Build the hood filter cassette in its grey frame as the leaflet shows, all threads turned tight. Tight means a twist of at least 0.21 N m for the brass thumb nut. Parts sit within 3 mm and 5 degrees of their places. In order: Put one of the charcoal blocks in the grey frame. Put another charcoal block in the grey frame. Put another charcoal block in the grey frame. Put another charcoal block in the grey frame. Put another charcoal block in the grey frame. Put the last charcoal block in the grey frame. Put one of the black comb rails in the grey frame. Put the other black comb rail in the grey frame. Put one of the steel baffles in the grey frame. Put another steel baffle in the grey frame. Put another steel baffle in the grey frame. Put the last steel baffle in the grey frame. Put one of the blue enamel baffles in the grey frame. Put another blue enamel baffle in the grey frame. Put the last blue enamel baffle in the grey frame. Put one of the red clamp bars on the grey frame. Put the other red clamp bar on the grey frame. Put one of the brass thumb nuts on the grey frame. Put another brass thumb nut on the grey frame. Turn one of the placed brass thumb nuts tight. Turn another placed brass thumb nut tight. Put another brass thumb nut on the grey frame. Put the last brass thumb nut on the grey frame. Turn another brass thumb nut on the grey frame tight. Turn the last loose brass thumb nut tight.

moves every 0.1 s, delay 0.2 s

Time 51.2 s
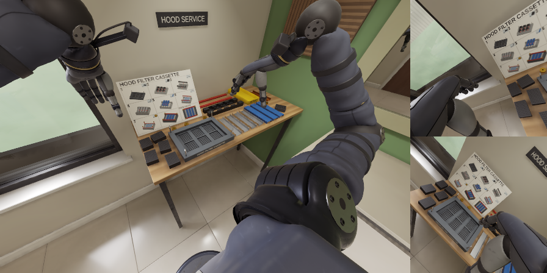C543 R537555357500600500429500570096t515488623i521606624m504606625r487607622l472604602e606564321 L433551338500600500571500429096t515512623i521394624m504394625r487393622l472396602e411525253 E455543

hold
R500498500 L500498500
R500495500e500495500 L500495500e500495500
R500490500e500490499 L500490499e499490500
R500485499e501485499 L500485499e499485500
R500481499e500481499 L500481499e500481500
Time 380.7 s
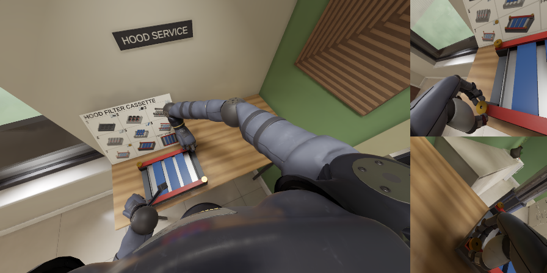C558 R482665339500600500562500421022t515528625i524565625m506565626r490540566l478539559e526584325 L437665266501600500590500456021t514472625i524435626m506436625r490460566l478461559e439619176 E482558

R499501500500550500500r500500497e537506507 L501500501500550500500t501492498i499507499e418462499
R500500501500554500500t500507498i499496498l501500497 L501500500500554499500t501492498r500500497l501499497
R500500501500554501500t500508498m500494498r500500497 L501500500500555499500r500500497
R501500501500555501500t500508498i499495498r500500497l500500498e558507500 L502500500500555499500t502491498i499507498m500504499r500500497l500500498
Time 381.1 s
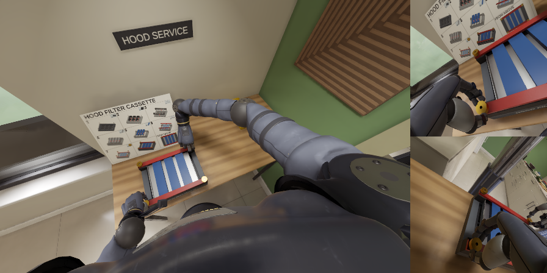C558 R482666339500600501511501401021t515529624i524564626m506565625r490540564l479539558e537587328 L437665267499600500552500415020t514471624i524436626m506437625r490460564l479460558e413609174 E482558

R501500501500554501500t500509498r500500497l500500498 L502500499500553499500t502493498m500503499r500500497l500500498
R501500501500546501500t500510498m500493498r500500497l500501498 L501500499500545499500r500500497l500500498
R501500501500538501500l500501498e535498495 L501500498499537499500t503491498m500504499l500499498
R501500501500534500500r500501497l500501498 L501500498499534499500t503489497i499507498m500504498r500499497l500499498
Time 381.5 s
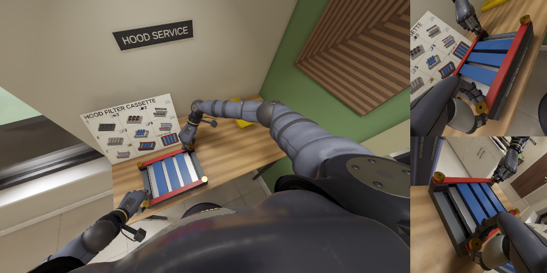C558 R482666339501600500434501425020t516529624i524564625m507565625r490540561l479539555e561590328 L438665267499600500472500404020t514471624i524436626m506437625r490460561l479460555e381587187 E482558

R501500501500532500500 L500500498499532499500i499508498m500505498l500499498
R501500500500531500500 L500500499500531499500l500499498
R501500500501531500500t499510497i499494499m499493497r499501499l500501499 L501500499500531500500i499509497r499499499
R501500500501531500500e513505493 L501500498499531500500
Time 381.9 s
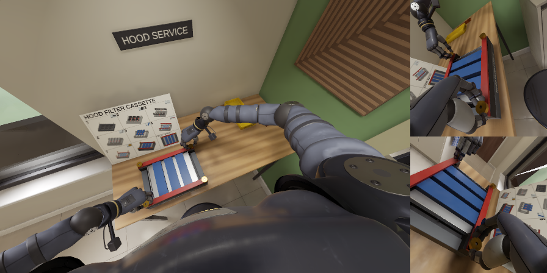C558 R482666338500600500407500464020t516529624i524564625m507565626r491541558l479540553e574588326 L437665266499600500431499427019t514470624i524435626m506436625r490459558l478459553e372577201 E482558

R500501500500532500500 L501500498499532500500
R500500500500533500500r500501499l500501499 L501500498499534500500r500498499
R501500500500534500500 L501500498499535499500e502511524
R500501500500541499500 L501500498499542500500
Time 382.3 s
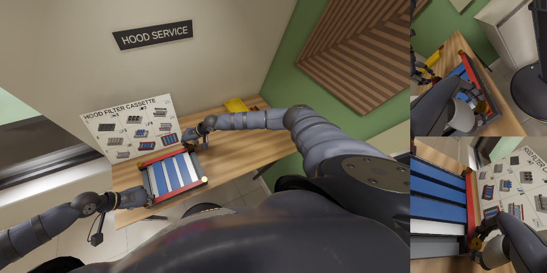C558 R482665338500600500401500516020t515529624i524564625m506565625r490542557l478541552e580591323 L437665267499600501404500471019t515470624i525435626m507436625r490458556l478458551e370577209 E482558

R500500500500550499500 L501500498499550501500
R500500500501554500500 L500499498499555500500
R500500500501555500500e465535474 L500499499499556500500t504490498i498509498
R500500500501556499500 L500500499499556501500
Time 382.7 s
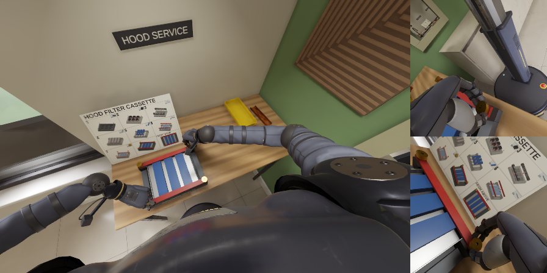C558 R482665338500600499429501571020t514529624i524564625m506565625r490542556l478542551e579605312 L437665267500600501406499533019t514470624i525436625m507436625r490457556l478458551e372584222 E482558

R500500500501555499500 L500499499500555501500t504491498i498507498m500504499e517511544
R501500500501546499500 L499499500500546501500t504492498m500502499e514503539
R501499499500534499500 L499499500500534501500t503491498
R501499499500519499500 L499499500500519501500t503490497
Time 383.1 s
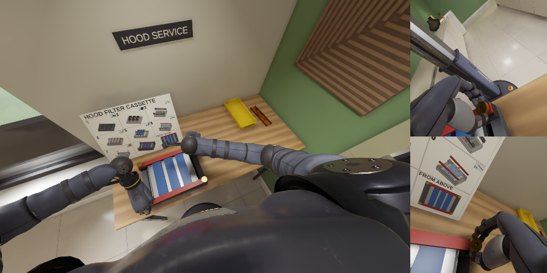C558 R482665338499600500505500600020t514529624i524563625m506564625r490542556l478542551e561619300 L438665266501600501462500592020t515472624i524436626m506438625r490457556l478458551e378590240 E482558

Lt503489497m500503499
Rt502511497i499496498r500501500 Lt503488497i499508498
R500500499500500500500
L499499500500500500500
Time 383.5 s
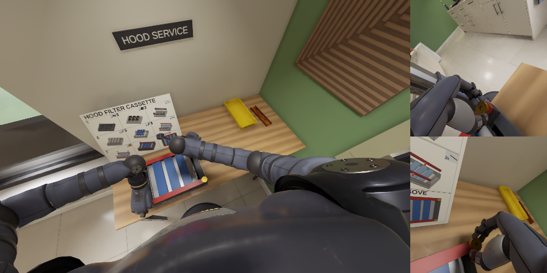C558 R482665338499600500538500593020t514529624i524563625m506564625r490542556l478542551e552621297 L438665266500600500494500600020t515472624i523436625m506437625r490457556l478458551e381591248 E482558

hold
hold
hold
Rt500508498i499497499m500495498 L500500501500498500500t502491498i500506498
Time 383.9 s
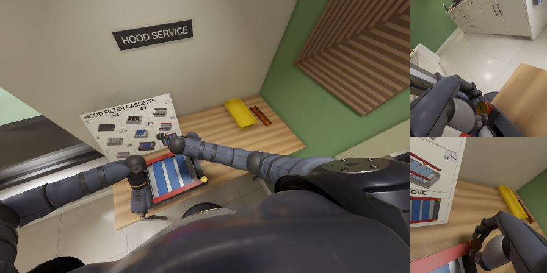C558 R482666338499600500538500592020t516529624i524564625m506564625r490543556l478542551e551622297 L437665266500600500495500600020t515472624i523436626m506437625r490457556l478458551e381591248 E482558

R500499500500497500500t500503500i500499500m500498500 L500500501500496500500t501497500i500502500m500501500
R500499500500487500500t500499500i500501500m500501500 L500500501501487500500t500501500i500499500m500499500
R500500500500476500500t500498500i500502500m500502500e525493511 L500500500501475501500t500502500i499498500m500498500
R500500500500462500500t499497500i500503500m500503500 L500500500500461500500t500503500i499497500m500497500
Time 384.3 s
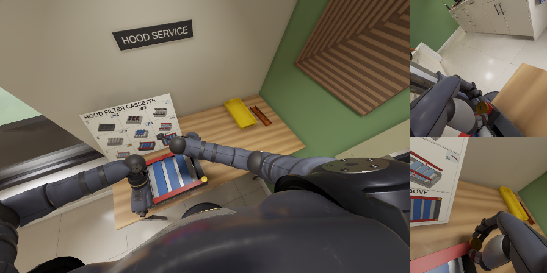C558 R482665338500600500534500594021t516528625i524564625m506565626r490543556l478542551e552621297 L438665267500600500491500600021t515472625i524436626m506437625r490457556l478458551e381591248 E482558

R500500500500450500500t499496500i500504500m500504500e547480520 L501500500500450500500t501504500i500495500m500496500
R501500500500446500500 L501500500501444500500i500495500m500495500r500502504l501502502
R501499500500445500500r500499502l500499501e542467525 L501500500501443500500t501501500r500501503l500501503e484482456
R500499499499444501500i500501500m500501500r500500504l501498505 L500500500501444500500i500499500r500502507l501502506
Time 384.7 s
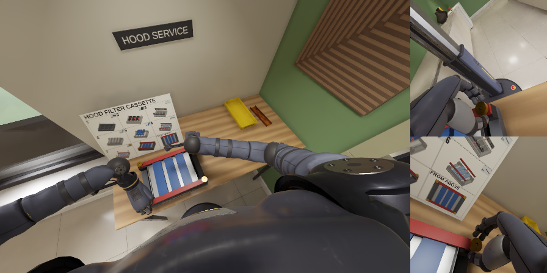C558 R482666339501600500473500596029t515524625i524568625m506568625r490543556l478542551e567616303 L438665266499600500435500576029t515476625i523432626m506433625r490457556l478458551e377589237 E482558

R500499499499446501500i500501500m500501500r500499504l500499503 L500499501501446499500r500501504
R500499501499454501500r500498506l501498505 L500499501501453499500l500500503
R500499502499462501500r500498505l500500503 L500499501501461499500r500500502l500500502
R500499501499466501500r500499504 L501499501501465500500r500500502l500500502
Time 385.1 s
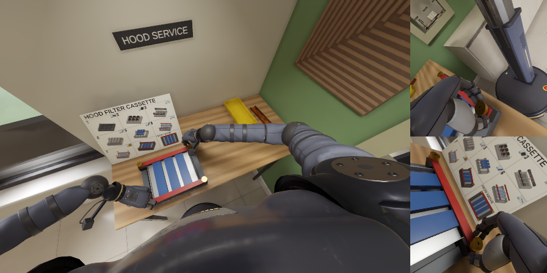C558 R482666338501600500416501554031t515523625i524569625m506570625r490542559l478541554e580601315 L437666266499600500401499514032t515477625i523429626m506430625r490459562l479460557e371581219 E482558

R500499502500467501500l500500502 L501500500500467500500r500500502e500494476
R500499502500468501500r500500502 L501500499500468499500r500500502e504500474
R499499501500469500500 L501500499500468499500e507505473
R499499500500468500500l500500501 L501499500501468500500r500501501
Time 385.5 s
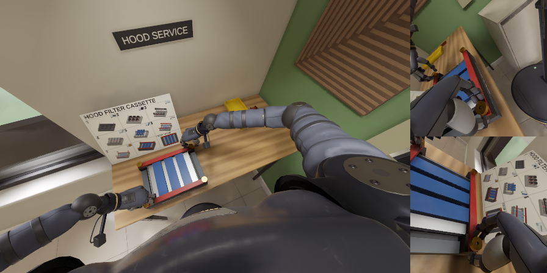C558 R482666338501600500400501502032t515523625i524570625m506570625r490540565l478540557e578588325 L437666266499600500408499460032t515477625i523430626m506430625r490459564l478461559e370577208 E482558

R499499500500467500500e480510500 L500499500501467501500
R499499499499466500500l501499501 L500500500500466500500
R500500499499464500500 L501501501500464500500e525525465
R500500500500457500500 L501500501500457501500
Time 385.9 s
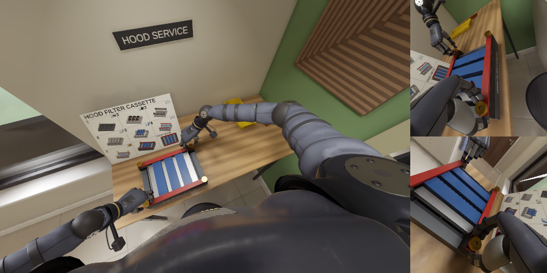C558 R482666339501600500414501450032t515523625i524570625m506570625r490540566l478540559e571588327 L438665266500600500443500418032t515477625i523430626m506430625r490460566l479460559e374580196 E482558

R499500500501449500500 L500500500500449501500
R499499500500445500500 L499500500500445501500
R500500500500445500500 L499500499500444501500
R500500500501445500500e446490497 L501501499500445501500
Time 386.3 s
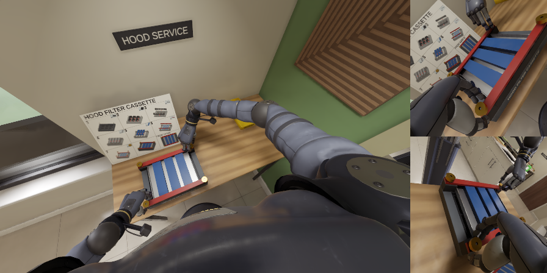C558 R482666339500600500466500406032t515523625i524570625m506570625r490540566l479539560e554589328 L438665267501600500508500400032t515477625i523430626m506430625r490460566l479460559e391595179 E482558

R500500501501446499500t500505500i499497500m500496500 L502501500499447501500t500495500i501506500m500504500e595541500
R501500502501456499500t500506500i499496500m500495500 L503500501499456501500m500505500
R500500501501469499500m500495500 L503500502499469500500t500495500i500507500m500505500
R500501501501483499500t500502500i500496500m500495500 L502500502500483500500t500495500i500502499m500505500
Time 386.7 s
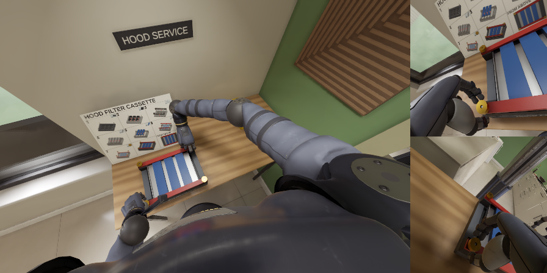C558 R481665339499600500544500410028t515525625i524568625m506568625r490540566l479539560e531586327 L437665266500600500578500437027t515474625i524432626m506432625r490460566l479460559e431614171 E482558

Rt500499500i500496501m500495500 Lt500500499m500505500
R500500500t500502499i500501500m500499499 Lt501497499i500504499m500501499
R500500500501502500500t500508498i500499499m500498498r500500498l500500499 L501501500500503500500t501493498i499506499m500502498r500499498l500500498
R500500501500512500500t500509498r500500497l500500497 L501500500499512500500t501494499i499505500m500501499r500500497
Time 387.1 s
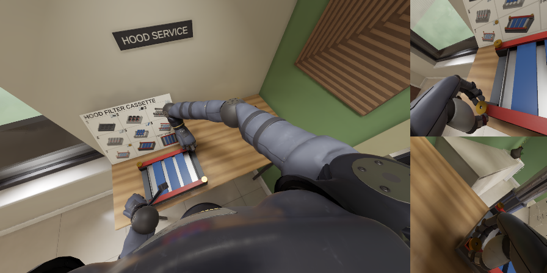C558 R482665339500600500562500422023t515527625i524565626m506564626r490540566l479539560e526585325 L437665266500600500590500456022t515473625i524435625m506436626r490460566l479460559e446619175 E482558

R500500500500524500500i500498499m500497499 L501500500499524500500r500500497l501500497e459489491
R501500500500538500500t501506499m500496499r500500497l501500497 L501500500500539499500t500495499r500500497
R500500500500549500500m500495499r500500497e539506508 L501500500500550499500l500499498e413466495
R500500500500554501500l501501498 L501500500500554499500r500499498
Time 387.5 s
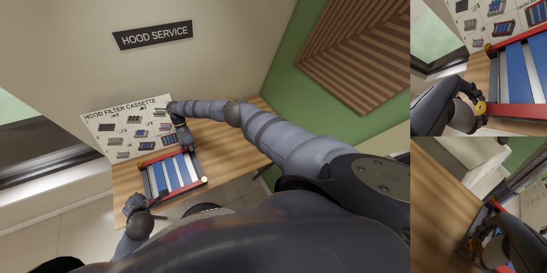C558 R482666339500600501540501408021t514529624i524565625m506565625r490540563l479539557e528586326 L438665266500600500575500434021t515472624i524436626m506435625r490460563l479460557e437617172 E482558

R501500500500555501500t501505499m500496499r500501497l500501498 L501500500500554499500t500496499e407450524
R502500501500555501500m500497499 L502500500500555499500t500495499i499505498m500502499
R502500500500554501500t502505499l500501499e557504496 L500500499500554499500m500504499r500499499l501500499
R502500499500547501500t503506499i499497500r499501499 L498500499500546500500t499494499i500503499m500505498r500499498
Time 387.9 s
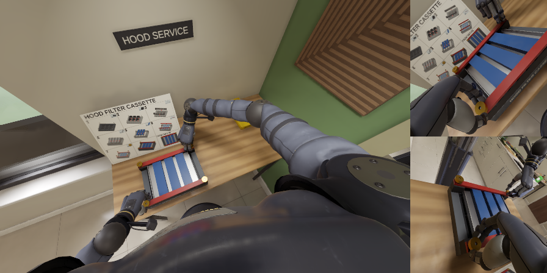C558 R482666339501600501470501405021t514529624i524566625m506564625r490540561l479540555e549589328 L438665267500600500513500401021t516471624i524437626m506434626r490459561l478459555e399600176 E482558

R501500499499538501500t504506499m500497499 L497500500500538500500t497494499l500500498
R501500499500535500500 L498500500500534499500
R501500499501533500500l500500499e524494497 L497500500500533499500
R501501499500532500500 L498500501500532500500
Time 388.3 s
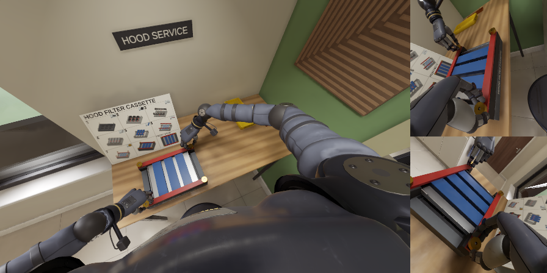C558 R482666339500600500412500453021t514529624i524566625m506564625r490542559l479541553e568590326 L438665266499600499440499420019t518470624i524438626m506435625r490458559l479459553e376582194 E482558

R501501499500531500500e517501494 L498500502501532500500t494496498r499500499
R500501498500531500500 L499500501500533500500
R500501498500532500500 L500500501500533500500
R500500499500534500500 L501500500500534499500
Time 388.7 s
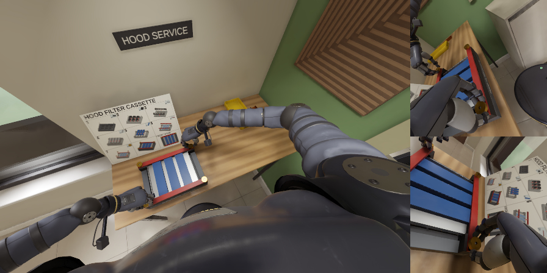C558 R482666339500600500400500494021t514529624i524566626m506565626r490542559l478541553e577589325 L437666266499600500413499451020t518471624i524437626m506434625r490458559l478459553e371577205 E482558

R500500499501536500500 L501500501500536499500
R499500499501543500500 L501500501499544500500t499494499
R499500499500551500500 L501500501500552500500e509521541
R499500499500555500500 L501500501500555500500
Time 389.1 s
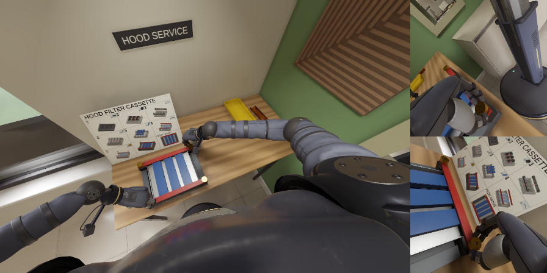C558 R482666339500600500413500550021t514529624i524566625m506564625r490542559l478541553e581598317 L437665266500600500400500508021t516472624i524437626m506435625r490458558l478459553e371581213 E482558

R500501500500556499500 L500500501499556501500
R498500499500556499500e452530477 L501500502499556501500
R498500499500554499500 L502500502500554500500e516508546
R497500499500544499500 L502500502500544500500
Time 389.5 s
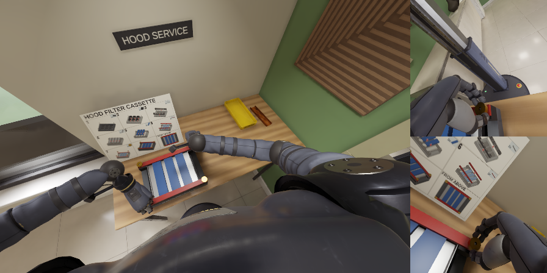C558 R483666339499600499478500597020t513529624i523565625m506563625r490542559l478541553e572614304 L437665266500600500439500579020t518472624i524438625m506436625r490458558l478459553e376590231 E482558

R497500499500531499500 L502500502500532501500t493493498i500501500m500503499
R498500499500517499500 L502500501500518501500
hold
hold
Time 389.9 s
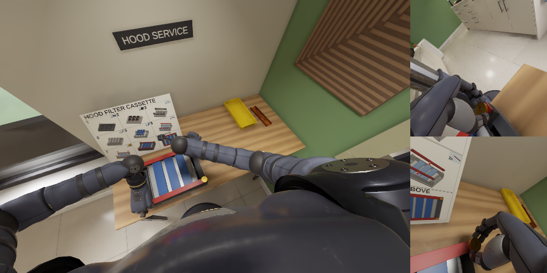C558 R482666338499600500535500594020t514528625i523565625m506563625r490542559l478541553e554622297 L437665266500600500492500600020t517472624i524438626m506436625r490458558l478459553e381592245 E482558

R499500500500500500500 L502500501500500500500
hold
Rt504506499 Lt497495499m500502500
R499501500t501502500i500499500m500499500 Lt499498500i500501500m500501500
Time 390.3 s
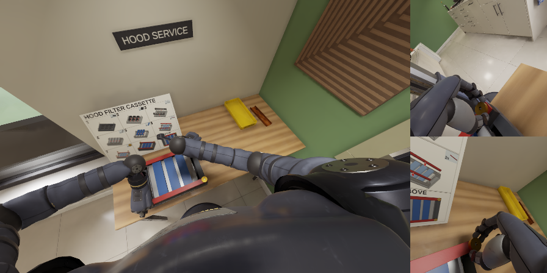C558 R482665338499600500537500593021t514528625i523565625m506563625r490542559l478541553e552622296 L437665267500600500494500600020t517472624i524438626m506436625r490458558l478459553e382592247 E482558

R499501500500498500500t500499500i500501500m500501500 L502501500501498500500t500501500i500499500m500499500
R499501500499488500500t500498500i500502500m500502500 L502501500500489500500t500502500i500498500m500498500
R500501500499477499500t500497500i500504500m500504500 L501500500500478500500t499503500i500497500m500496500
R501501500500463499500t500496500i500505500m500504500e536488516 L500500500500465500500t500504500i500496500m500495500
R501500500500455500500t502507500i500496500m500496500r500498507l500498507 L500500500500454500500t499503500i500493500r500500502l500500502
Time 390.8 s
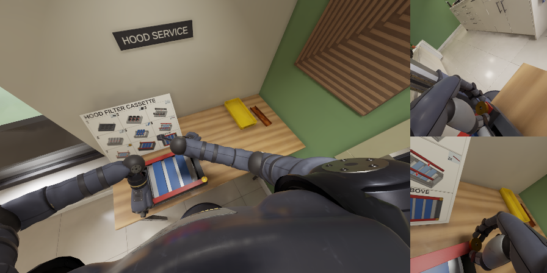C558 R482666339499600501534500594023t513527625i523565625m506564625r490542559l478541553e554622297 L438666267500600500491500600022t517473625i525437626m506435625r490458558l478459553e381592246 E482558

R501499499500460501500i500495500m500495500 L500500500500450500500i499495499r500500504l500500503
R500499499500470501500t501503500m500495500r500499506 L500500499501450500500r500501504l500501503e485484461
R500500500500484500500t500504499i500499500m500499500 L499500499501449500500t499500500r500500503l500500503
Rt500514496i499494498m500495498r500501500l501501499 L499500500501449500500r500500502
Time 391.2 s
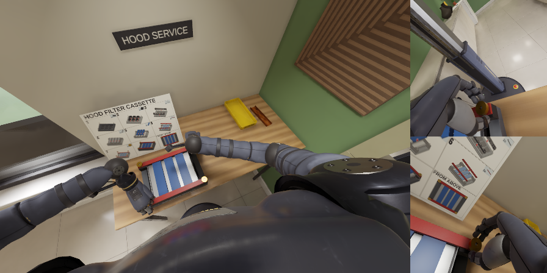C558 R482666338500600500473500596022t515527625i523565626m506564626r490540564l478539558e569616303 L438666267500600500431500572032t516477625i524430626m507430625r490458560l478460554e376590232 E482558

Rt502525492i499489497m499491496r500500497l501501497 L499500500500449500500r500500502l501500502
Rt503531488i498486495m499487494 L500500500500451500500t499494499i500503500m500504500r500501503l501501503
R500499500500503501500i498486495r500500497l501500497 L501499500501460499500i500504500l501501502
R499499501500507501500i498485495m500487494r500500497l501501498 L501499499501471499500t500494500m500504500
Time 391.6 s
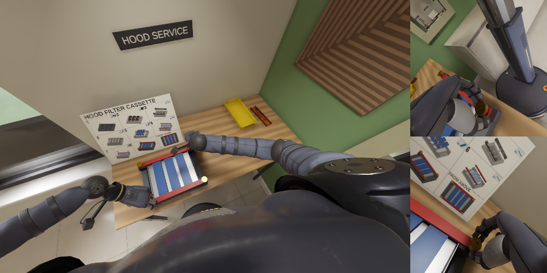C558 R482666339500600500459500591019t514529625i523564625m506563625r490540565l479539558e573613305 L437666267499600499400499503032t516477625i524429625m507430625r490459563l478460558e371582215 E482558

R499499501500512500500l501501498 L500500500501484500500i500504500m500504500
R499499500500516500500t505529489r500500497l500500498e486506496 L500500500t500502500i500504500m500505500
R499499500500518500500 Li500504500m499500500
R500499501500518500500t508529489m499486494r500501497l500500498 L500501500500501500500i500504500
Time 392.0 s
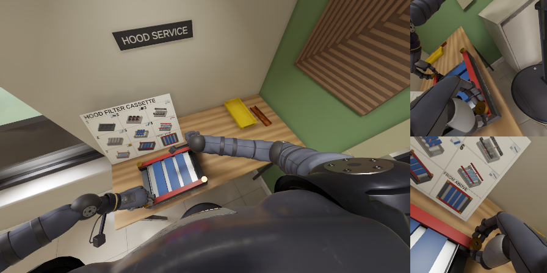C558 R482666338500600500469500595018t513531624i524564625m506563625r490540561l479540555e571615304 L437666267500600500409500459023t515472625i524433625m507434625r490460566l478461560e370577207 E482558

R500499500500518500500 L500501499500504500500t501492499i500502500m500504499
R500499500500518499500t511529489i497488496r500501498l500501498 L500500499500508500500t502482496i499506498m500509497r500500498l500500498
R500499501500518499500 L500500500500513500500t502475492i498509496m500512495r500500497l501500497
R500499500500518500500 L500500500500516500500t501481494i499508497m500511496
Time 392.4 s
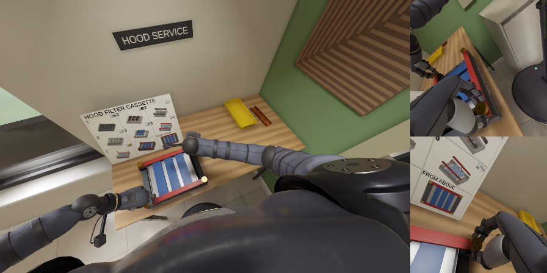C558 R482666338499600500495500600017t510531624i524563625m506563625r490541558l479540553e564619301 L438666266500600500408500461023t515473624i524436626m506435625r490460566l478461560e370577208 E482558

R500499500500518500500t512530488i498487495r500501499l500501499 L500499500500517500500t500481494r500500497l501499497
R500500500500517500500e483503497 L501499500500518500500i499509498m500511496r500500497
R500499500500514500500 L501499500500518500500t498479493i498510497m499512495l500500498
R500499500500510500500t514530488r500501499 L500499500500518500500t498476491i498511497m499513495r500499497l500500498
